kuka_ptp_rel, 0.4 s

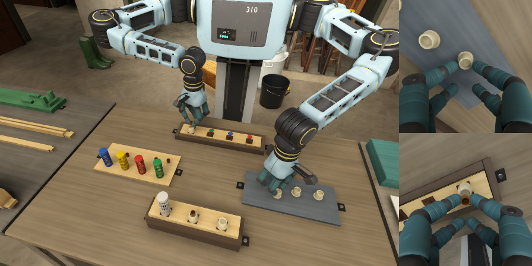R joints 87 42 -100 126 -100 82 18, 349 -103 70, 0 0 -100, -39 -92 0, 9, tips 19 -12 131, 19 12 131, -19 9 130, -19 -9 130. L joints 89 35 -106 81 -88 73 6, 538 184 40, 0 0 -100, 77 -64 0, 18, tips 19 17 131, 19 -18 131, -19 -18 131, -19 18 131. Torso joints 670. Base. Camera 946 75 598, -70 -19 -69, -25 97 -1

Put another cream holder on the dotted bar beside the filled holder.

R: PTP_REL {A1 -0.85, A2 -0.14, A3 -0.67, A4 -0.31, A5 -1.22, A6 -0.65, A7 0.07}
R: GRIP(0.0)
L: PTP_REL {A1 -1.07, A2 -0.58, A3 -0.25, A4 -0.92, A5 -0.47, A6 -0.96, A7 -0.15}
L: GRIP(1.5)
L: SET_thumb({thumb_x 0.0, thumb_y -0.3, thumb_z -0.6})
L: SET_index({index_x 0.0, index_y 0.7, index_z -1.0})
L: SET_middle({middle_x 0.0, middle_y 0.7, middle_z -1.0})
L: SET_ring({ring_x 0.0, ring_y -0.9, ring_z -0.5})
